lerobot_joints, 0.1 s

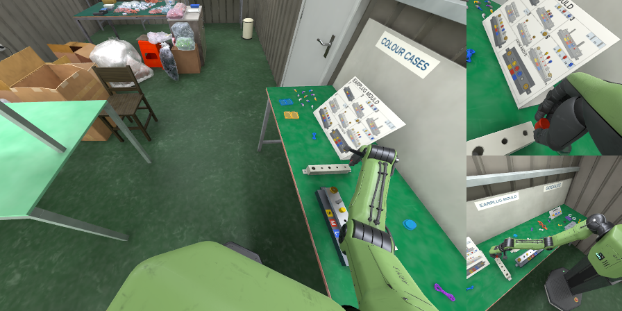R joints 37 15 66 -62 17, 692 -326 95, 9 -4 -99, 92 -37 10, 11, tips 15 34 124, 24 59 125, 6 60 124, -10 41 59. Torso joints 746. Base. Camera 118 28 691, 54 23 -81, 39 -92 0
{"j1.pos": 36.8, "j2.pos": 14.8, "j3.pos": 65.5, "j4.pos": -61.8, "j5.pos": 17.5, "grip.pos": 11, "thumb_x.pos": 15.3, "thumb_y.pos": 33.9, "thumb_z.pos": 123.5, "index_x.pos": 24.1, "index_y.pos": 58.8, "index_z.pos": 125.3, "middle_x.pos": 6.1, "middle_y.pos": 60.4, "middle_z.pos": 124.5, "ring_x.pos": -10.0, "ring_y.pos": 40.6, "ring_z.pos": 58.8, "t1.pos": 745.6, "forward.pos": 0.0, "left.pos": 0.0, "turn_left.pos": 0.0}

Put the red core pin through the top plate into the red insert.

{"j1.pos": 26.1, "j2.pos": 16.9, "j3.pos": 83.1, "j4.pos": -60.7, "j5.pos": 19.4, "grip.pos": 0, "thumb_x.pos": 16.3, "thumb_y.pos": 42.9, "thumb_z.pos": 121.0, "index_x.pos": 23.3, "index_y.pos": 54.1, "index_z.pos": 123.7, "middle_x.pos": 6.0, "middle_y.pos": 56.9, "middle_z.pos": 122.9, "ring_x.pos": -10.0, "ring_y.pos": 41.7, "ring_z.pos": 56.7, "t1.pos": 745.6, "forward.pos": -0.2, "left.pos": 0.0, "turn_left.pos": 0.0}
